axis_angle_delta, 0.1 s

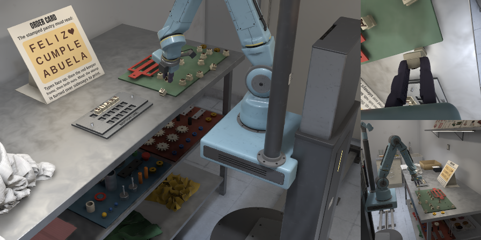R 416 42 926, 22 -21 -95, -95 19 -26, 17. Base. Camera -457 1304 1739, 46 -70 -55, -84 -54 -1

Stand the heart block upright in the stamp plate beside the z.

position: 1.1 -1.2 0.0; rotation: 0.77 -0.30 -0.56 11.5; gripper: 1.0
base: 0.0 0.0 0.0
